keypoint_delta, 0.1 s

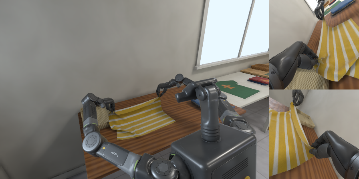R 186 547 1058, -34 94 4, -93 -35 12, 0, tips 17 37 125, 21 51 126, 4 49 126, -13 47 121, -28 49 109. L -188 553 861, 20 95 23, -61 31 -73, 0, tips 15 -40 123, 21 -51 126, 4 -50 125, -12 -47 122, -28 -49 109. Base. Camera 701, -2 41 91, 100 5 0

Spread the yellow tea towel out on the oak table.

R499502501501501501501501501t505546472i497474486m501486492r500500500l500500500 L499502501500500500500500500t507461476i497526486m501512493r500499500l500499500 B500500500
